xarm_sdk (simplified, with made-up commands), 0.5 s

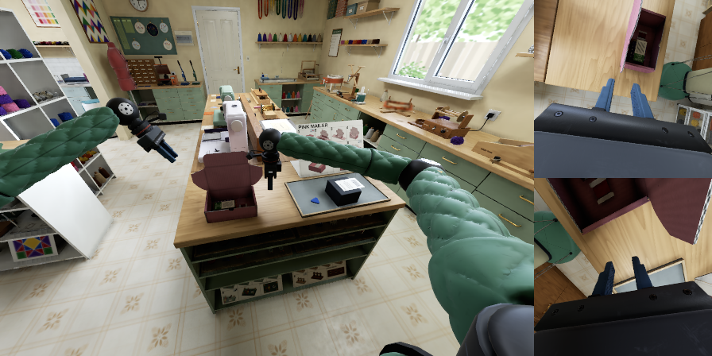R 737 -183 132, 1 0 -100, 97 -24 1, 32. L 842 192 262, -6 -50 -87, -100 5 3, 30. Base. Head -14 36. Camera 150 -21 620, 78 -20 -60, -24 -97 0
right.set_servo_cartesian([737.4, -182.5, 131.9, 179.6, 0.0, 76.1])
right.set_gripper_position(247)
left.set_servo_cartesian([842.0, 191.6, 261.7, 177.8, -29.9, -92.0])
left.set_gripper_position(233)
base.move(0.0, 0.0, 0.0)
head.move(-14.0, 36.1)

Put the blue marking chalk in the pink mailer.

right.set_servo_cartesian([721.9, -336.2, 120.9, 179.6, 0.1, 62.4])
right.set_gripper_position(316)
left.set_servo_cartesian([842.3, 191.0, 261.5, 177.7, -30.0, -91.9])
head.move(-14.1, 35.9)
